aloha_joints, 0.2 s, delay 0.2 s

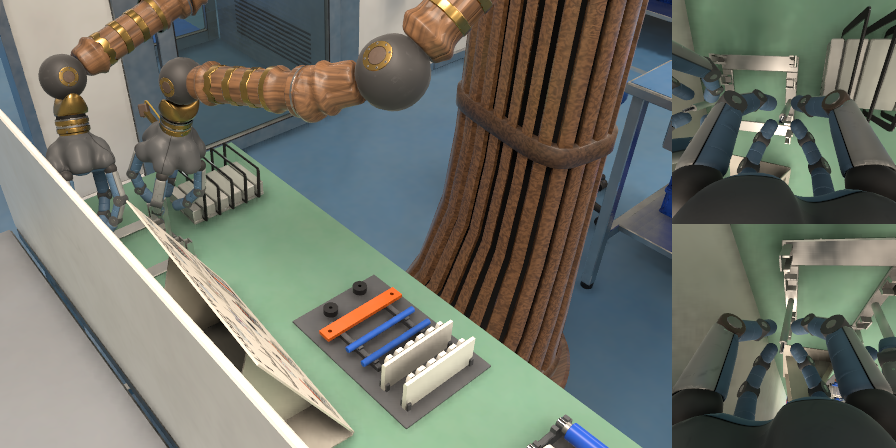R joints 21 50 -64 40 69 -63 -136, 841 -145 103, 10 39 -91, -81 57 15, 36, tips 0 -28 179, 28 0 179, 0 28 179, -28 0 179. L joints 6 48 -84 66 43 -62 121, 694 -168 103, 21 -21 -96, -56 -83 6, 36, tips 0 28 179, 28 0 178, 0 -28 178, -28 0 178. Torso joints 602. Base. Camera 945 1001 928, -38 -69 -62, -87 49 0
[0.096, 0.835, -1.458, 1.157, 0.743, -1.091, 2.112, 0.18, 0.000, 0.028, 0.179, 0.028, 0.000, 0.178, 0.000, -0.028, 0.178, -0.028, 0.000, 0.178, 0.371, 0.874, -1.125, 0.707, 1.202, -1.100, -2.367, 0.18, 0.000, -0.028, 0.179, 0.028, 0.000, 0.179, 0.000, 0.028, 0.179, -0.028, 0.000, 0.179, 0.602, 0.000, 0.000, 0.000]

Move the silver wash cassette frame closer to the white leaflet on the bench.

[0.085, 0.828, -1.460, 1.128, 0.744, -1.063, 2.105, 0.13, 0.000, 0.021, 0.178, 0.022, 0.000, 0.179, 0.000, -0.022, 0.179, -0.023, 0.000, 0.179, 0.347, 0.872, -1.114, 0.660, 1.210, -1.075, -2.394, 0.12, 0.000, -0.021, 0.179, 0.021, 0.000, 0.179, 0.000, 0.021, 0.179, -0.021, 0.000, 0.179, 0.602, 0.000, 0.000, 0.000]
